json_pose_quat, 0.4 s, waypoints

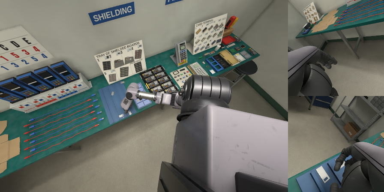R 366 -284 40, 0 -1 -100, 40 92 -1, 13, tips 15 27 108, 23 66 110, 5 43 74, -11 40 66, -27 37 60. L 299 360 194, 0 0 -100, -100 0 0, 96, tips 15 12 123, 26 -105 124, 5 -106 125, -16 -106 122, -40 -102 103. Base. Head -76 66. Camera 174 -58 900, 10 -40 -91, -97 -24 0
{"right": {"position": [0.366, -0.284, 0.040], "rotation": [0.002, 0.202, 0.979, -0.003], "gripper": 0.013, "thumb": [0.015, 0.027, 0.108], "index": [0.023, 0.066, 0.110], "middle": [0.005, 0.043, 0.074], "ring": [-0.011, 0.040, 0.066], "little": [-0.027, 0.037, 0.060]}, "left": {"position": [0.299, 0.360, 0.194], "rotation": [0.001, -0.708, 0.707, 0.001], "gripper": 0.096, "thumb": [0.015, 0.012, 0.123], "index": [0.026, -0.105, 0.124], "middle": [0.005, -0.106, 0.125], "ring": [-0.016, -0.106, 0.122], "little": [-0.040, -0.102, 0.103]}, "base": [0.000, 0.000, 0.000], "head": [-1.326, 1.148]}

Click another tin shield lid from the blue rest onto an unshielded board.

{"right": {"position": [0.408, -0.236, 0.038], "rotation": [-0.001, -0.072, 0.997, -0.001], "index": [0.022, 0.066, 0.110], "middle": [0.005, 0.044, 0.074]}, "left": {"rotation": [0.000, -0.707, 0.707, 0.000]}, "head": [-1.325, 1.148]}
